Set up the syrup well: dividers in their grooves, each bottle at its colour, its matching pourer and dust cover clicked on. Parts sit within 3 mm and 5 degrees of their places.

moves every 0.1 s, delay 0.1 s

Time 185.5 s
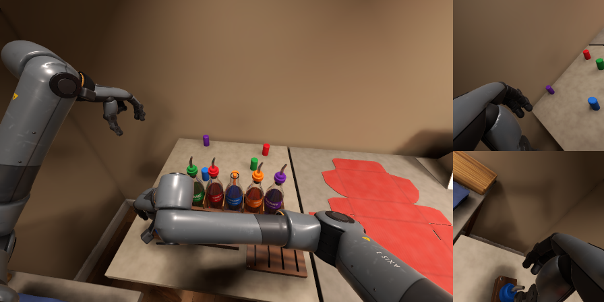C540 R446624318495600503412494547039t517519623i526574625m506574625r487540567e558594292 L428568364502600506463506407064t516494623i527413625m506413625r487460566e389582279 E508541

R501529500
R500526500
R500520499
R500510500
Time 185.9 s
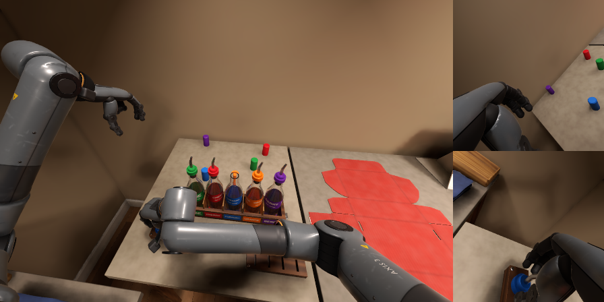C540 R446634318495600503412494547039t517519623i526574625m506574625r487540567e559597289 L428568364502600506463506407064t516494623i527413625m506413625r487460566e389582279 E508541

R500504500
hold
Rt500502501i500496500m500497500
Rt500504501i499493500m500494500
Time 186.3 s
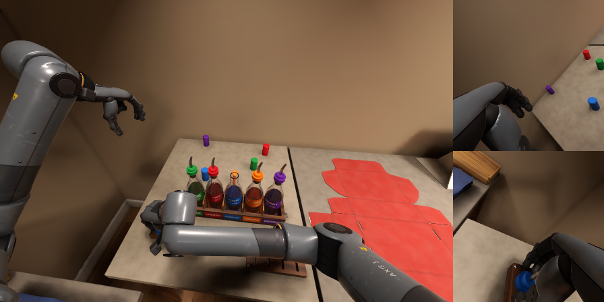C540 R446636318495600503412494547039t516519623i526574625m506574625r487540567e558598289 L428568364502600506463506407064t516494623i527413625m506413625r487460566e389582279 E508541

Rt500505500
Rt500507500i499493500m500494500
Ri499493500m500494500
Rt501507499i499493499m500497499
